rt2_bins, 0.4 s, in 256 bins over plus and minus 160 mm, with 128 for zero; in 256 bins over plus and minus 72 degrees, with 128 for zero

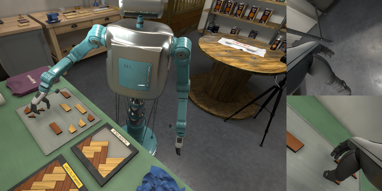R 313 -568 868, 0 0 -100, 86 -51 0, 48, tips 15 16 124, 23 78 126, 7 78 125. L 152 391 575, -34 24 -91, -94 -1 34, 96, tips 15 12 123, 21 -106 124, 4 -106 125. Base. Camera 886 191 1680, -74 -12 -66, -22 97 7

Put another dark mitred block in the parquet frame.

0 130 49 122 128 128 129 128 128 128 128 128 128 128 128 128 128 128 128 128 128 128 128 0 128 128 128 128 128 128 128 128 128 128 128 128
